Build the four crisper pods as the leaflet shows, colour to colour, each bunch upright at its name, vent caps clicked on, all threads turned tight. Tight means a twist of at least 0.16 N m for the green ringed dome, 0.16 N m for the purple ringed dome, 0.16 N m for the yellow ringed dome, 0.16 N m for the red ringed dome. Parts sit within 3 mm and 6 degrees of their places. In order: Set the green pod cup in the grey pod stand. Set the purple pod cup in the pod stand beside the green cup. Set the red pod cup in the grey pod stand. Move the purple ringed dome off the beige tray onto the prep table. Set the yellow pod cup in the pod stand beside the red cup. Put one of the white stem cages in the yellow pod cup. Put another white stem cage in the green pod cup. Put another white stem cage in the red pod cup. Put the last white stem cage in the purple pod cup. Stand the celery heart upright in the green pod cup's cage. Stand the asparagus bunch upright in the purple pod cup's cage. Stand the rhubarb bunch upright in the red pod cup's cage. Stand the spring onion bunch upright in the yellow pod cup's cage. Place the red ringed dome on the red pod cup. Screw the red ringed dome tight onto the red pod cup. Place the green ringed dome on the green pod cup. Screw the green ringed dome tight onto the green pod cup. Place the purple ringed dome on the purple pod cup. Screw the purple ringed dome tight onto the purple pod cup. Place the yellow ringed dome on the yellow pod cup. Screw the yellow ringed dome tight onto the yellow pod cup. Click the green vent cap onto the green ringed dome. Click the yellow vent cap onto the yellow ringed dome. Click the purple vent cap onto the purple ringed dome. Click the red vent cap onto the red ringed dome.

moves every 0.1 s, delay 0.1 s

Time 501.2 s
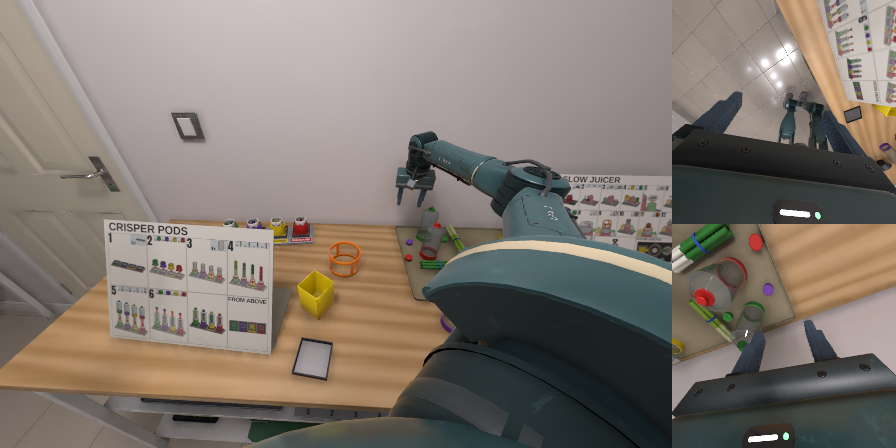C535 R563599418505598519402500522056e582546335 L382550273500600499575501566110e385506199 E459536

B472469453
B474471456
B478475462
B483480471
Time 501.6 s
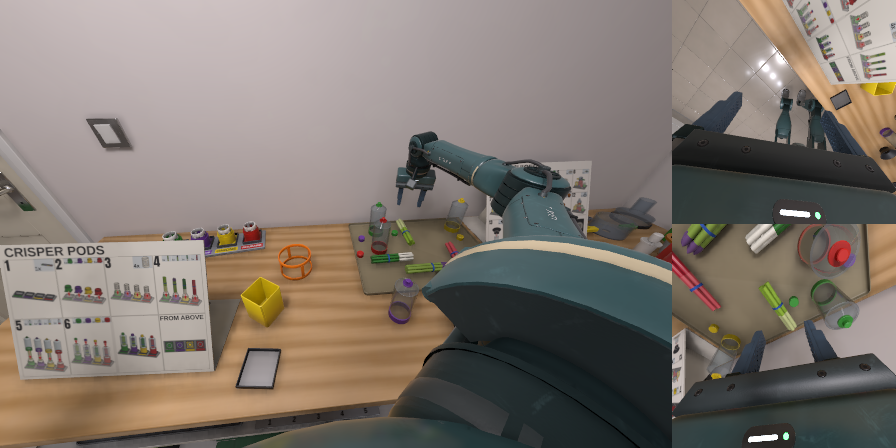C535 R562599418504598519402500522056e578546336 L382550273500600499575501566110e383506198 E459536

B489487481
B495495491
hold
hold
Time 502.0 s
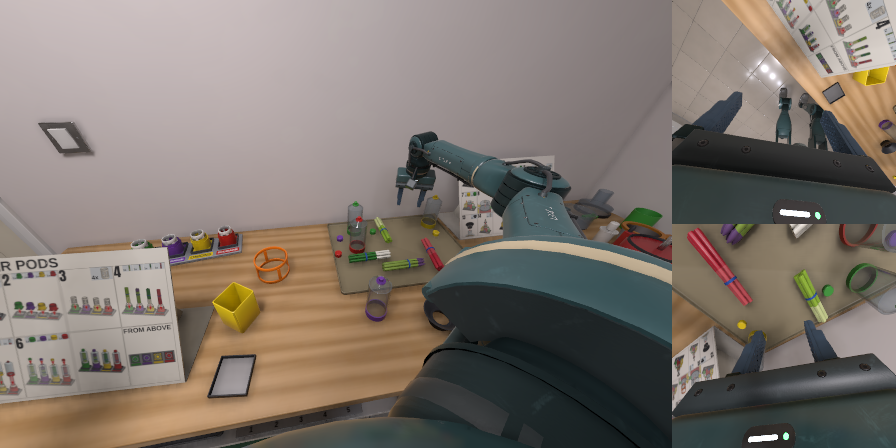C535 R562599418504598519402500522056e581546335 L382550273500600499575501566110e384506199 E459536

hold
hold
hold
hold
